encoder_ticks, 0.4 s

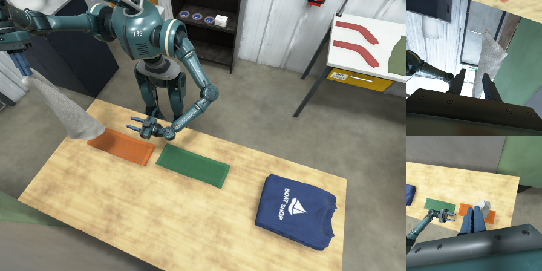R joints 117 16 -63 56 -95 103 20, 569 -89 1437, 44 25 -86, 42 -91 -5, 4. L joints 32 47 -46 87 -25 60 79, 466 122 1060, 7 -99 9, 100 7 0, 39. Torso joints 494. Base. Camera 835 686 1936, -43 -19 -88, -35 93 -3
3375,2226,1337,2688,971,3218,2277,4,2411,2585,1523,3032,1761,2735,2948,39,494,0,0,2048

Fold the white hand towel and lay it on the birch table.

3451,2268,1255,2748,1159,3275,2320,2,2411,2585,1523,3032,1761,2735,2949,39,494,0,0,2048
